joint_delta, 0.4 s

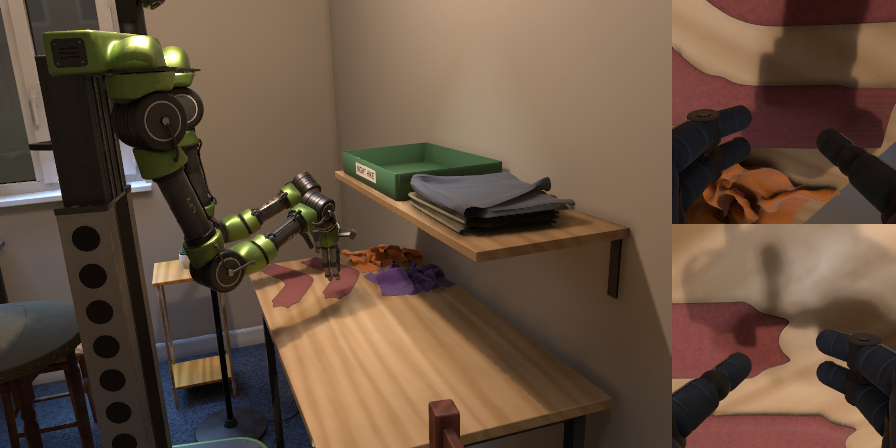R joints -38 12 97 20 -72 144, 483 124 91, 10 1 -100, -31 -95 -4, 42, tips 0 -30 145, 12 29 146, -12 29 147. L joints 17 -1 114 -39 -104 -88, 448 397 89, 23 3 -97, -45 89 -8, 42, tips 0 30 145, 12 -29 147, -12 -29 147. Torso joints 608. Base. Camera 322 -1433 670, 11 96 -27, 99 -13 -6

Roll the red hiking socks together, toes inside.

R467559371496561519499t500500500i500499500m500500500 L562576368496496487501t500500500i500501500m500501500 B500500500
